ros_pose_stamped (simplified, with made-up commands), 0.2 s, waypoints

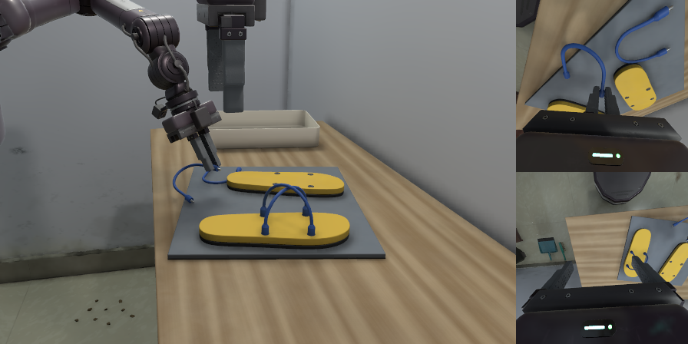R 462 -219 1122, 0 0 -100, 0 100 0, 110. L 492 156 898, 37 -25 -90, 80 57 17, 10. Base. Camera 381 -739 1221, 21 91 -35, 97 -22 1
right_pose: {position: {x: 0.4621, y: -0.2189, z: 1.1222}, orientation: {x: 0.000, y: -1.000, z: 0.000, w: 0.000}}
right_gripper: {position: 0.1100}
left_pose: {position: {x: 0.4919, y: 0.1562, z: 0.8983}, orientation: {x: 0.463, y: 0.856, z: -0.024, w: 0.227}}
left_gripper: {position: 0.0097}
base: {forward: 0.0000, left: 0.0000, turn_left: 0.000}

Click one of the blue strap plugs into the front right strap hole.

right_pose: {position: {x: 0.4627, y: -0.2188, z: 1.1218}, orientation: {x: 0.000, y: -1.000, z: -0.001, w: 0.000}}
left_pose: {position: {x: 0.5063, y: 0.1528, z: 0.9082}, orientation: {x: 0.522, y: 0.816, z: 0.007, w: 0.248}}
left_gripper: {position: 0.0000}
base: {forward: -0.0001, left: 0.0000, turn_left: 0.000}
